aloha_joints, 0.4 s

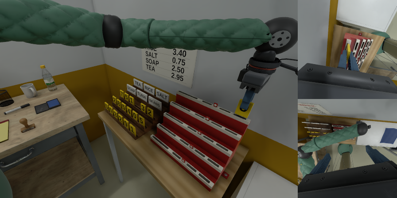R joints 136 48 -108 108 -57 98 -123, 654 -232 678, 0 0 -100, 0 -100 0, 110. L joints 79 -5 -89 81 78 -90 -22, 680 -339 213, 0 0 -100, -95 30 0, 7. Torso joints 890. Camera 199 -256 474, 72 45 -53, 51 -86 -3
[1.375, -0.082, -1.547, 1.421, 1.365, -1.578, -0.377, 0.06, 2.377, 0.841, -1.884, 1.889, -0.991, 1.703, -2.138, 1.00, 0.890]

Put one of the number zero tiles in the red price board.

[1.371, -0.081, -1.565, 1.417, 1.364, -1.560, -0.377, 0.00, 2.377, 0.839, -1.884, 1.889, -0.990, 1.703, -2.138, 1.00, 0.890]
